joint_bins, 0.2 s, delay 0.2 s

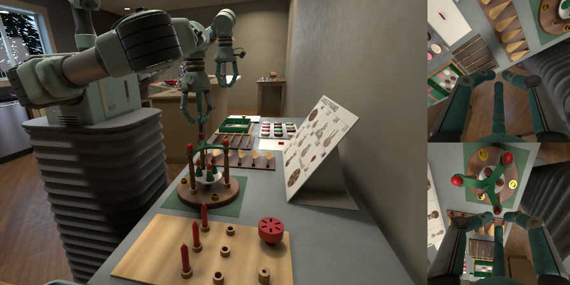R joints 101 13 -83 111 -115 116 80, 388 11 237, 0 1 -100, -94 34 0, 23, tips 0 -20 147, 16 9 146, -17 10 146. L joints 126 55 -103 109 -108 124 -80, 425 297 321, 0 0 -100, -1 -100 0, 14, tips 0 15 147, 13 -8 147, -13 -8 147. Torso joints 385. Base. Camera 614 -660 401, -24 91 -33, 97 24 -4

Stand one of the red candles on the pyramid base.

126 153 121 135 126 125 111 45 128 128 128 128 128 128 128 128 128 128 128 128 128 128 128 127 26 128 128 128 128 128 128 128 128 128 128 128 128 128
